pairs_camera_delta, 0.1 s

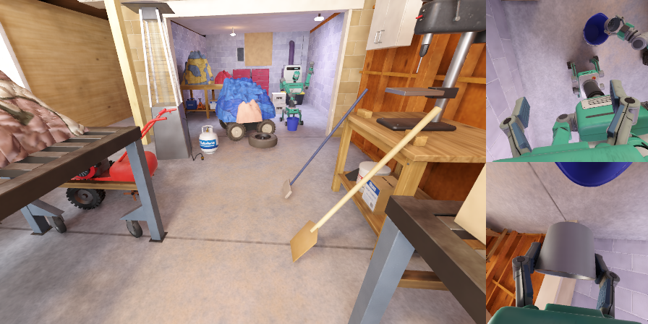R 1126 -1276 4340, 52 83 -19, 63 -23 74, 81. L 1420 -1835 4256, 2 90 43, -99 8 -11, 116. Base. Camera 1344, -2 -90 -43

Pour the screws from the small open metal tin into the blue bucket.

R: position x=-13 y=+33 z=+39 rotation rx=+0.9 ry=-1.5 rz=+5.5 grip=-11 | L: position x=+0 y=+0 z=+0 rotation rx=+0.0 ry=+0.0 rz=+0.1 | base forward=+0 left=+0 turn_left=+0.0
